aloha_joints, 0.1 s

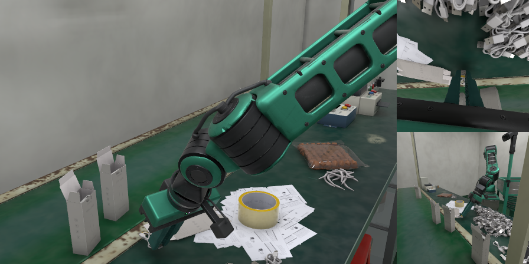R joints -82 46 8 88 39 22 -142, 483 666 786, 50 24 -83, -43 90 1, 11. Camera -180 711 1248, 92 -17 -34, -19 -98 -1
[-1.429, 0.803, 0.141, 1.534, 0.678, 0.383, -2.470, 0.09]

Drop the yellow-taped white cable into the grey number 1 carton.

[-1.411, 0.744, 0.161, 1.544, 0.689, 0.397, -2.374, 0.07]
